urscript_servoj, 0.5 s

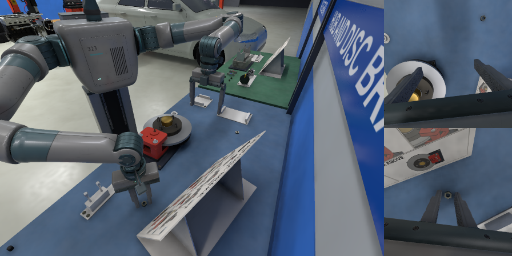R joints 84 29 -98 88 -95 79 80, 653 -144 20, 0 0 -100, -34 -94 0, 31. L joints 108 54 -106 123 -82 83 0, 500 271 180, 0 0 -100, 92 39 0, 126. Torso joints 681. Base. Camera 1006 -225 607, -60 50 -62, 62 78 2
servoj([1.4637, 0.4991, -1.7133, 1.5391, -1.6600, 1.3731, 1.3993]) # right
rq_move(193) # right
servoj([1.8854, 0.9413, -1.8440, 2.1522, -1.4291, 1.4569, 0.0054]) # left
rq_move(5) # left
set_torso([0.681])
set_base([0.000, 0.000, 0.0000])

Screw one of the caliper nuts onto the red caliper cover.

servoj([1.4574, 0.4968, -1.7158, 1.5353, -1.6657, 1.3677, 1.3902]) # right
rq_move(254) # right
set_base([0.000, 0.000, -0.0005])
